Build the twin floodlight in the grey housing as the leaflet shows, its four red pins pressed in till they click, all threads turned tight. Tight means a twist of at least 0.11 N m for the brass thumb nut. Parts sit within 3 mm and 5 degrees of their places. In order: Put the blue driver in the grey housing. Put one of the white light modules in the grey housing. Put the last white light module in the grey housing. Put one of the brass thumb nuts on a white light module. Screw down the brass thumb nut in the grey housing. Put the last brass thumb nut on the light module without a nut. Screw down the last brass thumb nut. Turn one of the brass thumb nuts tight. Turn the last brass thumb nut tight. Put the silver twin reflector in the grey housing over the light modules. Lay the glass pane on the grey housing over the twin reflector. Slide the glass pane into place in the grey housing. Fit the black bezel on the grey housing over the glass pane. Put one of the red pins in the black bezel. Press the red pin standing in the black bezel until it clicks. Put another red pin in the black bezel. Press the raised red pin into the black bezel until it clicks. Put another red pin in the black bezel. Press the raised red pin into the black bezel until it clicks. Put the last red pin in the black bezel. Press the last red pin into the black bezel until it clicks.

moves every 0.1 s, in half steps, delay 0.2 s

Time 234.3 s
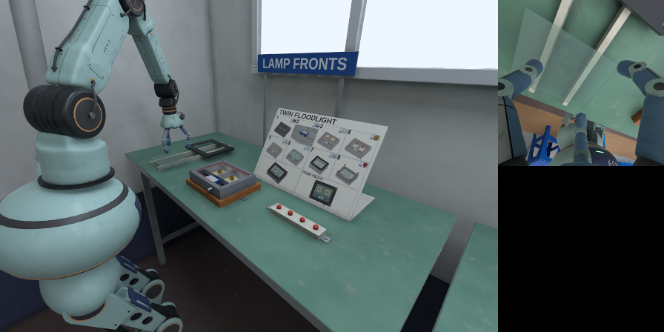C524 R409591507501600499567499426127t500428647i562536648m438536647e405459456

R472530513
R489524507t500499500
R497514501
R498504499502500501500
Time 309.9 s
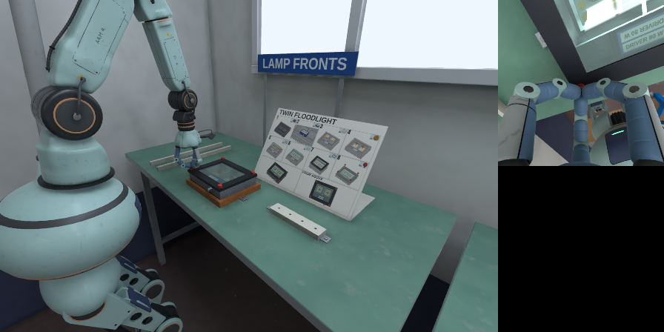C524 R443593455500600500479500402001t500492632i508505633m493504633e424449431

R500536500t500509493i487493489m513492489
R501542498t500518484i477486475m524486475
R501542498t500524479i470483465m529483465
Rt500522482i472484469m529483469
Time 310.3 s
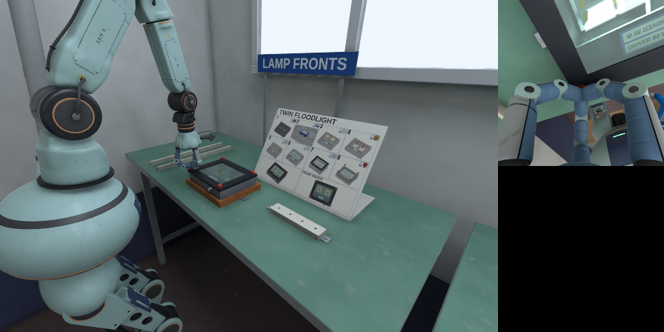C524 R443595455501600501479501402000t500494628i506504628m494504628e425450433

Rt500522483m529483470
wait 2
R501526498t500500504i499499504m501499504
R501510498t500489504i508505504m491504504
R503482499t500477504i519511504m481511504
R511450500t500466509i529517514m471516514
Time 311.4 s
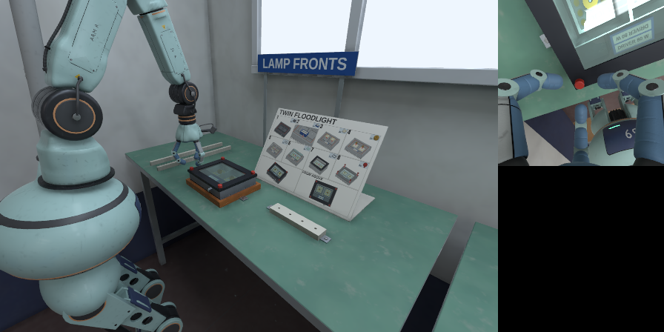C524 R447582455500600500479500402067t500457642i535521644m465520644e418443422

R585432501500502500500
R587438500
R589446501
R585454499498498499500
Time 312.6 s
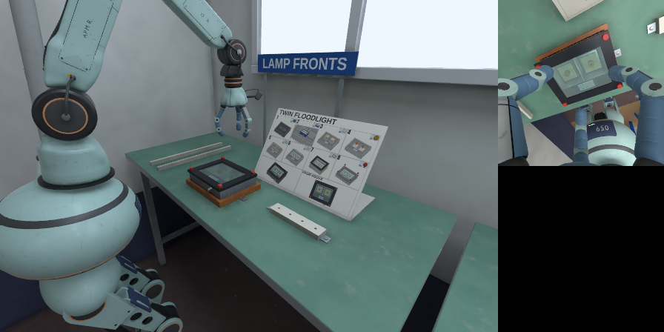C524 R486557454500600500479500402079t500452647i541524647m458524647e426444417

hold
hold
hold
hold
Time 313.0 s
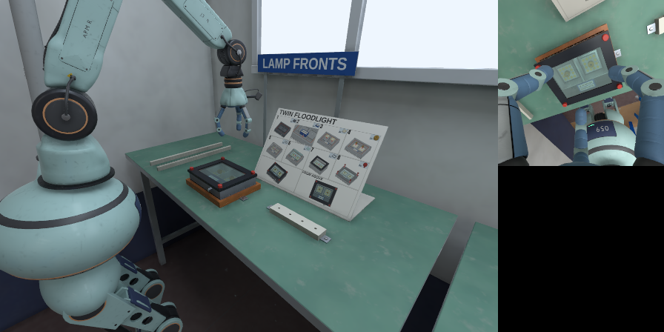C524 R486558454501600500479500402079t500452647i541524647m458524647e426444417

hold
hold
hold
hold
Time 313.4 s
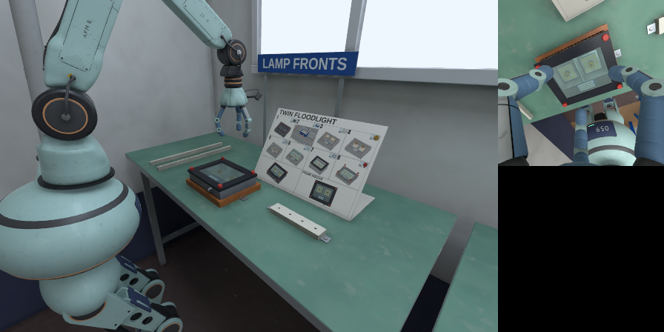C524 R486558454501600500479500402079t500452647i541524647m458524647e426444417

done
